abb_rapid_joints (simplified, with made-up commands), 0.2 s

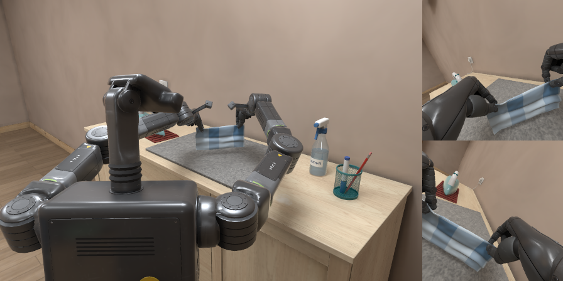R joints 107 33 -74 44 86 -48 -3, 804 -293 149, 36 15 -92, 90 19 39, 0, tips 16 41 123, 17 55 124, 6 45 63, -10 43 56, -22 42 51. L joints 112 -9 -90 41 49 -50 82, 770 -131 148, 43 -35 -83, -90 -19 -39, 0, tips 12 -41 126, 16 -54 126, 6 -45 63, -11 -43 56, -22 -42 51. Torso joints 161. Camera -501 -185 566, 94 1 -35, 1 -100 -2
T_ROB_R: MoveAbsJ [107.4,32.9,-73.6,43.8,85.8,-47.6,-3.3], v10, fine, tool0;
T_ROB_R: g_MoveTo 0.0;
T_ROB_R: Set_thumb [15.9,40.9,122.7];
T_ROB_R: Set_index [16.8,55.3,124.2];
T_ROB_R: Set_middle [6.3,44.9,62.6];
T_ROB_R: Set_ring [-9.9,43.2,56.0];
T_ROB_R: Set_little [-22.0,41.9,51.0];
T_ROB_L: MoveAbsJ [112.1,-8.7,-90.4,41.4,49.3,-50.0,82.3], v10, fine, tool0;
T_ROB_L: g_MoveTo 0.0;
T_ROB_L: Set_thumb [12.1,-41.1,125.7];
T_ROB_L: Set_index [16.2,-54.0,126.2];
T_ROB_L: Set_middle [6.4,-44.9,63.1];
T_ROB_L: Set_ring [-10.6,-43.1,56.3];
T_ROB_L: Set_little [-22.2,-42.1,51.1];
Set_torso [160.6];

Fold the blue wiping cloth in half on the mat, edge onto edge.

T_ROB_R: Set_thumb [15.9,47.2,120.5];
T_ROB_R: Set_index [17.7,48.9,122.0];
T_ROB_R: Set_middle [6.2,44.8,63.4];
T_ROB_R: Set_ring [-10.1,43.0,56.1];
T_ROB_R: Set_little [-21.7,41.9,51.0];
T_ROB_L: Set_thumb [16.4,-59.7,119.9];
T_ROB_L: Set_index [19.6,-37.8,120.8];
T_ROB_L: Set_middle [6.4,-45.2,63.8];
T_ROB_L: Set_ring [-10.8,-43.3,56.2];
T_ROB_L: Set_little [-21.9,-42.1,51.1];
